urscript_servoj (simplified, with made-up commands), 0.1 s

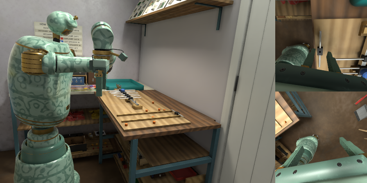R joints 98 -24 60 114 9 161 17, 412 -390 271, 0 0 -100, 0 -100 0, 110. L joints 121 116 -112 120 116 -110 136, 281 536 88, 0 0 -100, 100 8 0, 36. Torso joints 250. Base. Camera 510 -1118 440, 6 97 -23, 100 -5 6
right: servoj([1.7064, -0.4255, 1.0432, 1.9935, 0.1583, 2.8178, 0.2963])
right: rq_move(0)
left: servoj([2.1147, 2.0224, -1.9570, 2.0895, 2.0200, -1.9152, 2.3673])
left: rq_move(172)
set_torso([0.250])
set_base([0.000, 0.000, 0.0000])

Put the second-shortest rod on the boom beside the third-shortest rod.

right: servoj([1.7055, -0.4259, 1.0428, 1.9932, 0.1586, 2.8182, 0.2969])
left: servoj([2.0922, 2.0327, -1.9718, 2.0825, 1.9835, -1.8663, 2.5210])
set_base([0.000, 0.000, 0.0004])
